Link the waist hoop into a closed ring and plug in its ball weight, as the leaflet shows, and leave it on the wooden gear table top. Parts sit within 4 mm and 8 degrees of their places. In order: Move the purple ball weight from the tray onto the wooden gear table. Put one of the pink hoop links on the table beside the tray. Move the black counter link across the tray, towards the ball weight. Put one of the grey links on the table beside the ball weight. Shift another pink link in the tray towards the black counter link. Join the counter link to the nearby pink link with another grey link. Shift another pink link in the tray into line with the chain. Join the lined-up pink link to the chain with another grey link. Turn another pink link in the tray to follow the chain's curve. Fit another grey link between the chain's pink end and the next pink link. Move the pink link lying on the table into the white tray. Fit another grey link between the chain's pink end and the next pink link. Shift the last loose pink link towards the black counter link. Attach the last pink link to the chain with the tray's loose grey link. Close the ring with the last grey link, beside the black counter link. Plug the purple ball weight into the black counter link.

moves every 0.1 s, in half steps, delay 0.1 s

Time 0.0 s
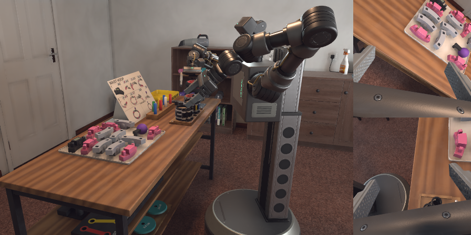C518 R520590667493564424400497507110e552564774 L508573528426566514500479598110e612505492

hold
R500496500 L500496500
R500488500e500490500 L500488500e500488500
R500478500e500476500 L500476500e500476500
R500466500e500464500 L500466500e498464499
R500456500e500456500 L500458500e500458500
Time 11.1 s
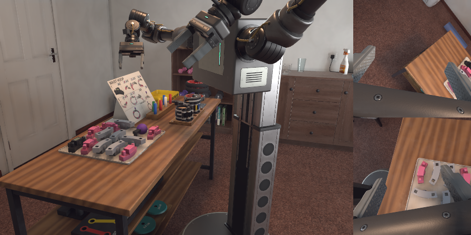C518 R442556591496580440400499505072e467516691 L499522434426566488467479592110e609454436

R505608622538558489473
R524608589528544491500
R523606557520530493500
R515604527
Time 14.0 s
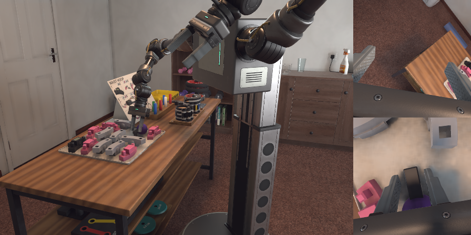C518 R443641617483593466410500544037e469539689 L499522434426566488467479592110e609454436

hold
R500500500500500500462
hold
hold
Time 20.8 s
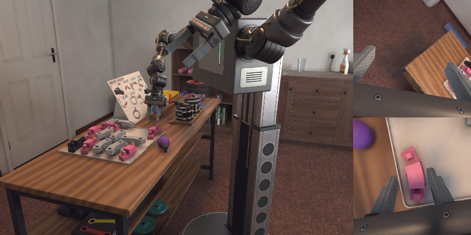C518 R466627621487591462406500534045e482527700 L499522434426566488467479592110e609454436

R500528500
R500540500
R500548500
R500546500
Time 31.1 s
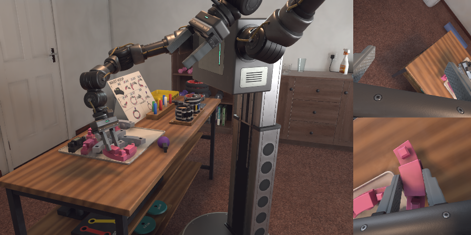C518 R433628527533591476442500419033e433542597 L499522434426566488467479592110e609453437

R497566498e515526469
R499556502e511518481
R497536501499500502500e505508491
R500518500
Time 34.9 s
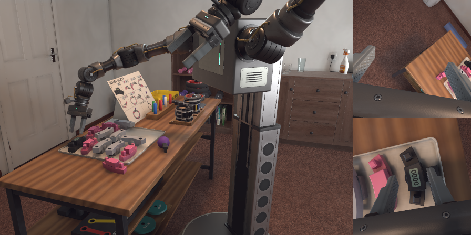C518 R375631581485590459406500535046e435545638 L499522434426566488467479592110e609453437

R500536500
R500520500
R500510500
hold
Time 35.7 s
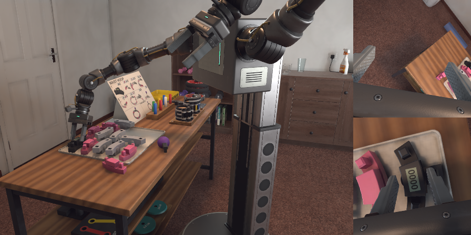C518 R375640581485590459406500535038e436550634 L499522434426566488467479592110e609453437

R500498500500500500467
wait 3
R500486500
R500468500
R502442501
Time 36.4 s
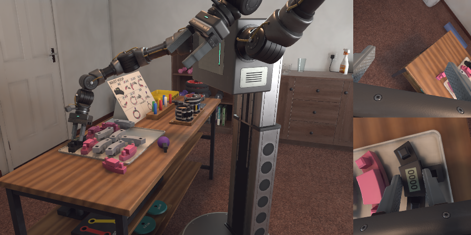C518 R375639581486590459406500534033e436550634 L499522434426566488467479592110e609453437

R505430503500504500500
R522440510500520500500
R544464520500538500500
R573486537500564500500
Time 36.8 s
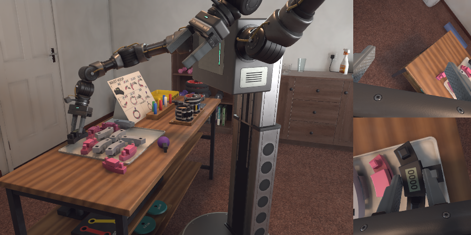C518 R378627582482590461409500542033e438544646 L499522434426566488467479592110e609453437

R594494548500584500500
R608498556500598500500
R612498554498600499500
R605498550498592499500
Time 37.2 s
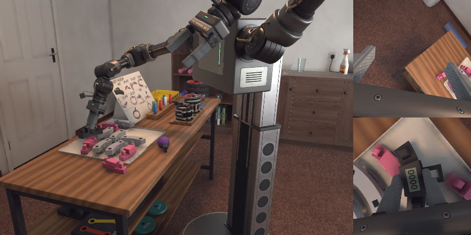C518 R393626591466590474439499579033e445546661 L499522435426566488467479592110e609453437

R596500545500582500500
R587502542501574498500
R576504536501566498500e476504457
R566502530501556498500e460472445
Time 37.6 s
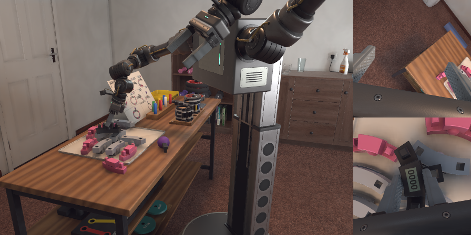C518 R412626600457590496491501600033e447549663 L499522434426566488467479592110e609453437

R563502526503552499500e440436427
R561500530503552499500e434414413
R569500536503558499500e436412393
R579498542502566497500e447420378
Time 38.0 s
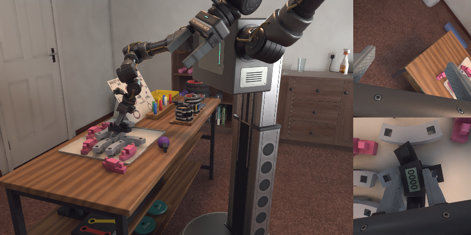C518 R425626606458590511527501596033e438540651 L499522434426566488467479592110e609453437

R588498547504574497500e459442374
R590498548504578497500e472454381
R589502545504576500500e481468391
R570516535503558499500e492488420
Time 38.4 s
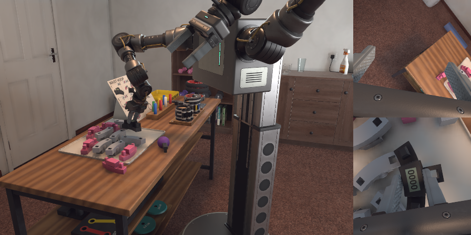C518 R441626614468591528567501574033e430528630 L499522434426566488467479592110e609453437

R545532523503536499500e498514455
R518550512501518498500
R506560506
R499552502
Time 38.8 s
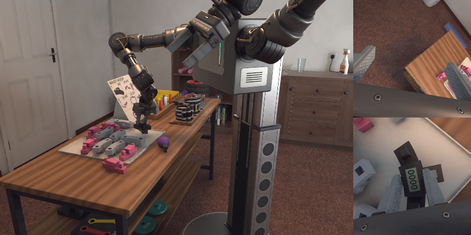C518 R451632619477590537586500552033e429530619 L499522434426566488467479592110e609453437

R500536500
R500516500
hold
hold
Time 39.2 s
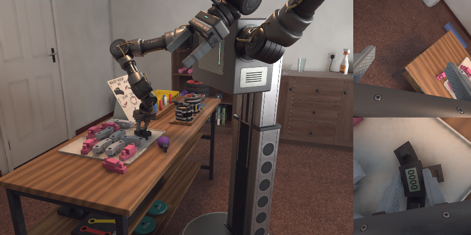C518 R451640619478590537586500551033e430536620 L499522434426566488467479592110e609453437

hold
R500500500502500501513
hold
hold
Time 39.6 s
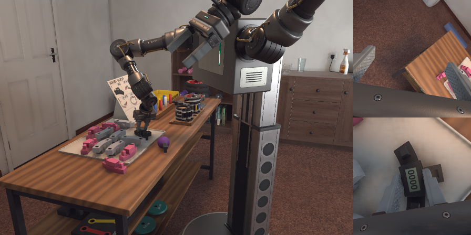C518 R451640619478590537586500551033e430536620 L499522434426566488467479592110e609453437

hold
hold
hold
R497486501
R496470503498498499500
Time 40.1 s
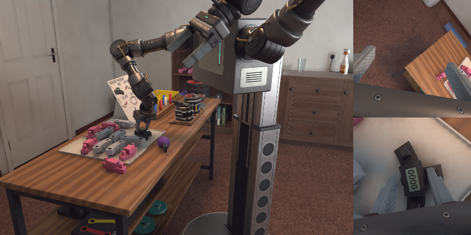C518 R451640619477590537586500551046e430537619 L499522434426566488467479592110e609453437

R485448515498490499500
R473438531499482497500
R450448557499468497500
R432470576498456499500
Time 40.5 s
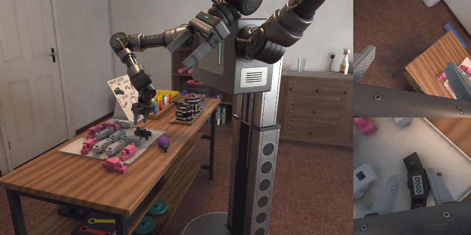C518 R447630622476590535581500558046e430529625 L499522434426566488467479592110e609453437

R425490584497450498500e571476712
R427498581497452498500e605506717
R430500580497452498500e626520701
R430500580498452499500e632518666 Le501500503
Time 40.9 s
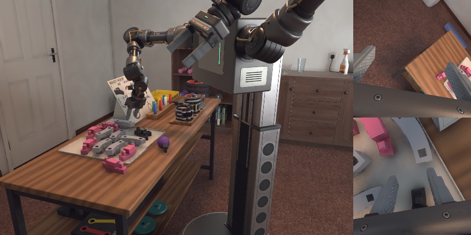C518 R433628637468592524560500580046e441523662 L499522435426566488467479592110e609453436

R436498570498456499500e617512623
R448494556500468500500
R467502534500478500500
R484500512
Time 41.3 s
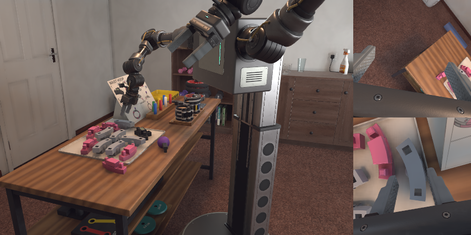C518 R422627650464592515537499593046e462525687 L499522435426566488467479592110e609453437

hold
hold
hold
R502512501
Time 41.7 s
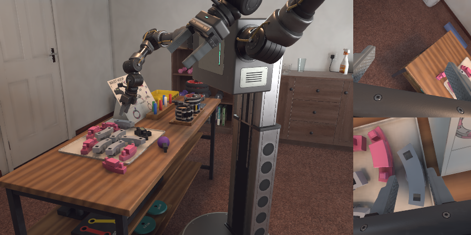C518 R421627651463592514535500594046e465525689 L499522434426566488467479592110e609453437

R502524501
R500544500
R501556498
R501554498
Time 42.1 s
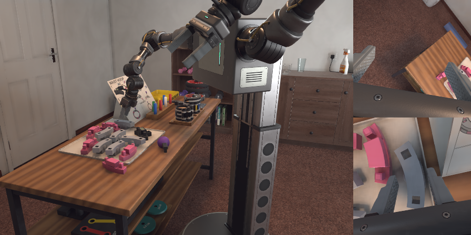C518 R421633651464592514535500594046e464527688 L499522434426566488467479592110e609453437

R500536500e497522496
R500518500
R500508500
hold
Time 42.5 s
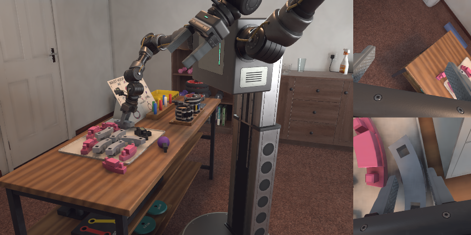C518 R421640651464592514535499594046e462531686 L499522434426566488467479592110e609453437

hold
R500500500
R500500500499500502460
R502500501499500502460
R502500501500500500460
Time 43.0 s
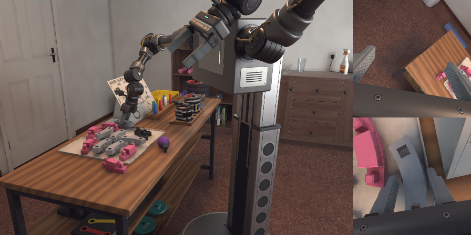C518 R421640651463592514535500594046e462531686 L499522434426566488467479592110e609453437

R500500500500500500460
hold
hold
hold
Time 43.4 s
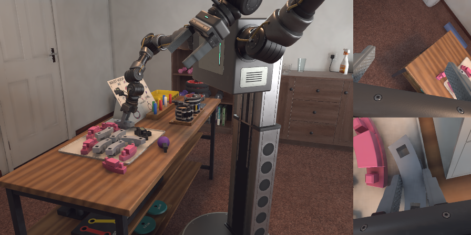C518 R421640651463592514535500594033e462531686 L499522434426566488467479592110e609453437

hold
R500486500
R501470498
R501444498
R504432493500502500500
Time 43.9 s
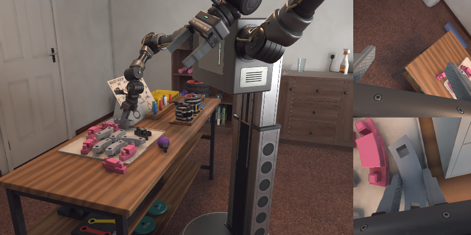C518 R421636651463592513535500594033e463530687 L499522434426566488467479592110e609453437

R513440477500506500500
R524462454501510498500
R539484423501518498500e425504433
R550494399501524498500e394512395
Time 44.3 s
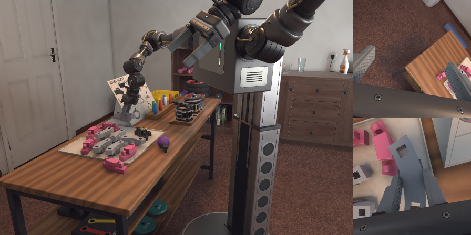C518 R425626645464592515539500592033e463527687 L499522434426566488467479592110e609453437

R558500384500526500500e376514348
R563502375500528500500e367502299
R565502376501528498500e378482260
R564498378503530499500e404470229
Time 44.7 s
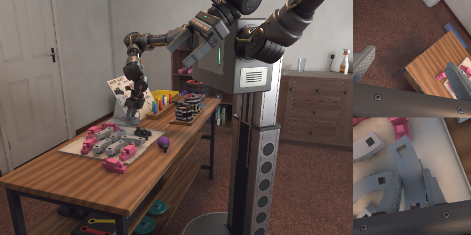C518 R436626623467592520554501584033e442529661 L499522434426566488467479592110e609453437

R565498380503530499500e444474235
R566498379503530499500e480476250
R566500379500528500500e508484282
R567502380500528500500e528488307
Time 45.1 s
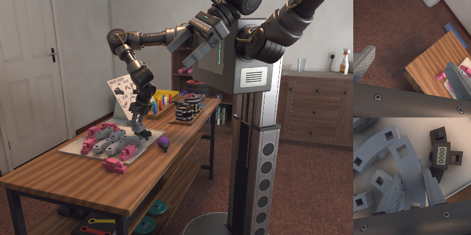C518 R448626600471592527570500572033e429524612 L499522434426566488467479592110e609453437

R566500381500528500500e540488334
R566500379500528500500e547488354
R564500378498528499500
R564500382498528499500
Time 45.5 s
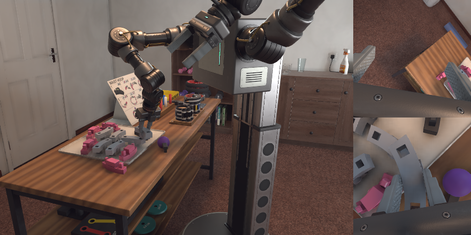C518 R461626577477592532582500558033e436522578 L499522434426566488467479592110e609453437

R557502394500524500500
R547508412500520500500
R531524441500514500500
R519540467498508499500
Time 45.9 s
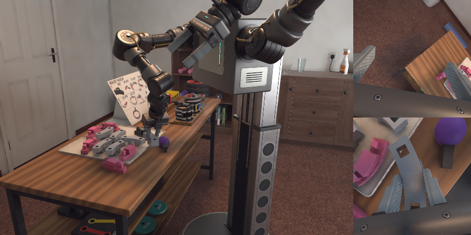C518 R471627557482592536590500544033e446524560 L499522434426566488467479592110e609453437

R507556488
R501562498e514548492
R499554502
R500534500
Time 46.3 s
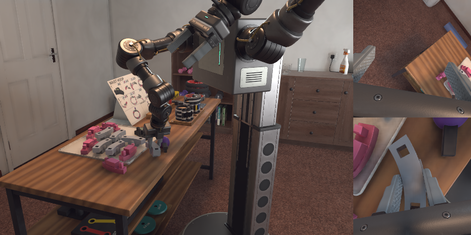C518 R473638555483592536591500542033e449532557 L499522434426566488467479592110e609453437

R500516500
hold
hold
hold
R500500500500500500513
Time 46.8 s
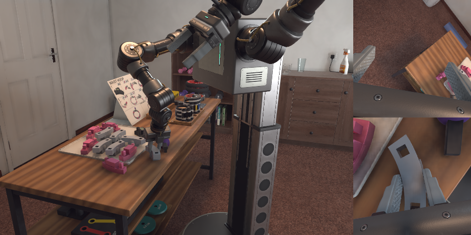C518 R473641555483592535591500542033e450536557 L499522434426566488467479592110e609453437

hold
hold
hold
R500496500
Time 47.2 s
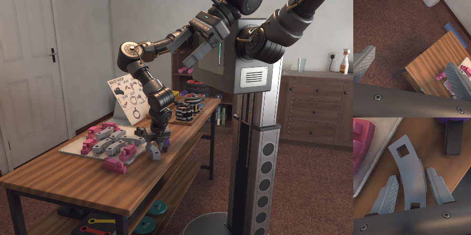C518 R473641555483592535591500542046e450536557 L499522434426566488467479592110e609453437

R499486502
R497470505
R485448519500496500500
R470434538502490501500
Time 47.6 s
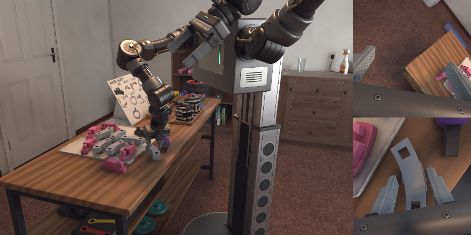C518 R472637555483592535591500542046e449534558 L499522434426566488467479592110e609453437

R448444565502484501500
R431466587502478501500e454456570
R420486602503476499500e450470589
R415494606503474499500e450474601
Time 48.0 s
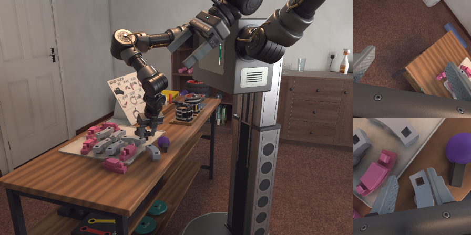C518 R462628568478592534585501553046e442524567 L499522434426566488467479592110e609453437

R414498608502472501500
R414500608502472501500
R417500607502472501500e463496649 Le499498502
R414500608501474503500e470504671
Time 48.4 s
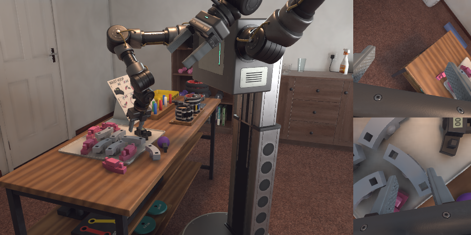C518 R445627589473591531574500567046e433520588 L499522434426566488467479592110e609453437

R416500609501472503500e486510689
R414500608501472503500e506514703
R415500606502472501500e528524715
R415498606502472501500e553526708
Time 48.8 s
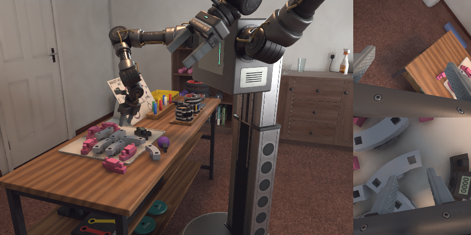C518 R429628609467591525560500580046e429521624 L499522434426566488467479592110e609453437

R415500606501472503500e574532700
R414498608501472503500e584522669
R423498601501474503500e576504634
R429498586501476503500
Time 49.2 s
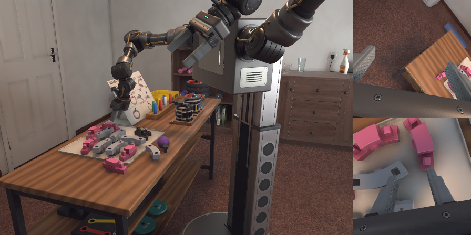C518 R412627630462590520545499589046e441526661 L499522434426566488467479592110e609453437

R448500560499482502500
R465498538499488502500
R483498518
hold
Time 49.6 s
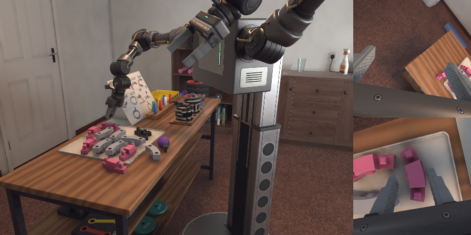C518 R403627641459590516536500593046e451525675 L499522434426566488467479592110e609453437

hold
hold
R501510498
R501524498
R500544500
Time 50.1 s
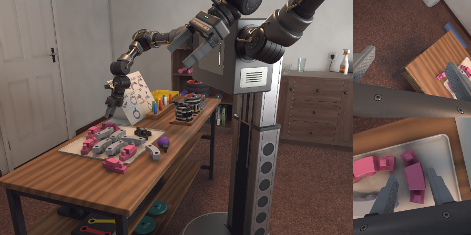C518 R402628642459590516535500594046e451526676 L499522434426566488467479592110e609453437

R500556500
R500552500
R500538500
R501520498
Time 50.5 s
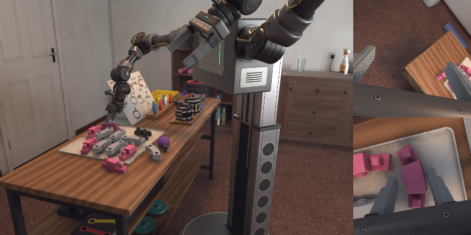C518 R402638642459590516535500594046e449531672 L499522434426566488467479592110e609453437

Re505514503
R500502500
hold
hold
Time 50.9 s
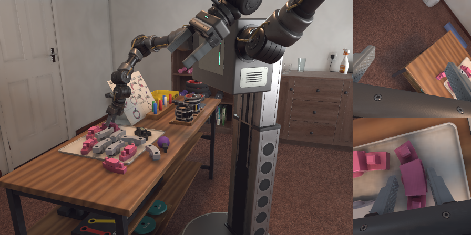C518 R403640641459590516535500594046e450533673 L499522434426566488467479592110e609453437

R500500500500500500460
R501498498500500500460
R501498498500500500460
R500500500500500500460
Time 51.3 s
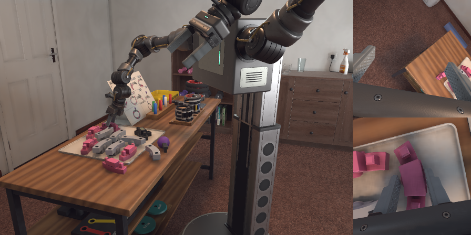C518 R403640641459590516535500594033e450533673 L499522434426566488467479592110e609453437

hold
R500500500
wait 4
R500486500
R500470500
R500444500
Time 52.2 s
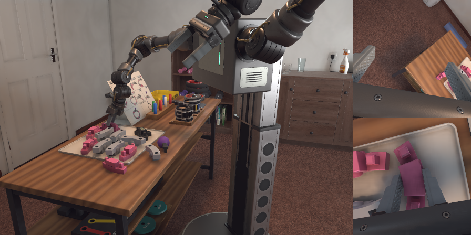C518 R403639641459590516535500594033e450533673 L499522434426566488467479592110e609453437

R503432499500496500500
R516440495500484500500
R534460492500470500500
R552484488500456500500
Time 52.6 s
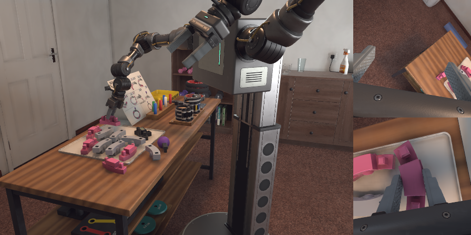C518 R403628641458590514532500595033e453528677 L499522434426566488467479592110e609453437

R559498485500448500500
R548520488500458500500
R530536492500474500500
R512554495500488500500
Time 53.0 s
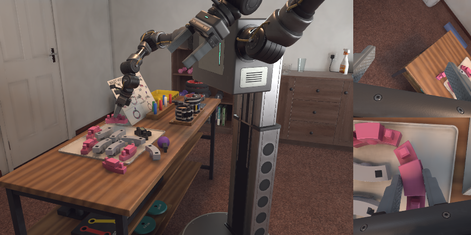C518 R413627639456590502502499600033e462527686 L499522434426566488467479592110e609453437

R504560497e483520481
R500550500e483518481
R500532500
R502516501
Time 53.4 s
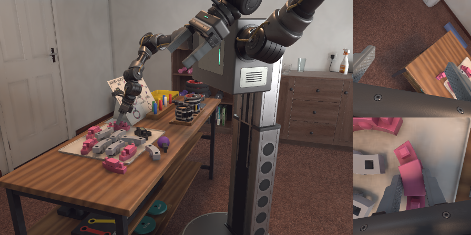C518 R415638638456590499497499600033e460531684 L499522434426566488467479592110e609453437

hold
hold
hold
R500500500500500500513
hold
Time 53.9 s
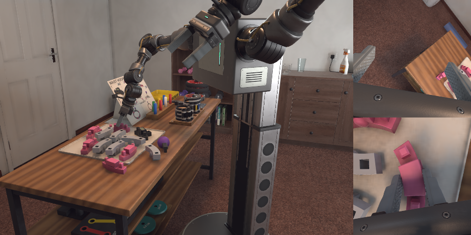C518 R415640638456590499497499600033e460532683 L499522434426566488467479592110e609453437

hold
hold
hold
hold
R500484500
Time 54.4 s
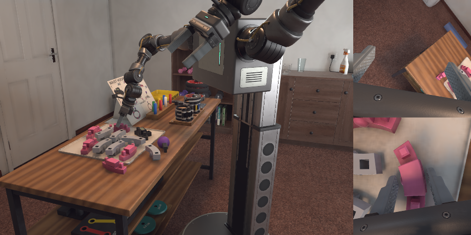C518 R415640638456590499497499600046e460532683 L499522434426566488467479592110e609453437

R502468497500502500500
R511446481500504500500
R522438460501508498500
R536448431499512497500
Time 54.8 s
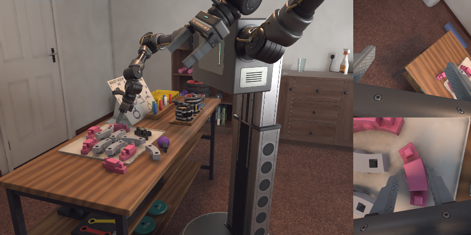C518 R416633636456590500499500600046e460530685 L499522434426566488467479592110e609453437

R550470407499516497500e423496420
R560490389499520497500e397508373
R562496381502522497500e381516328
R567500377500522496500e390518292
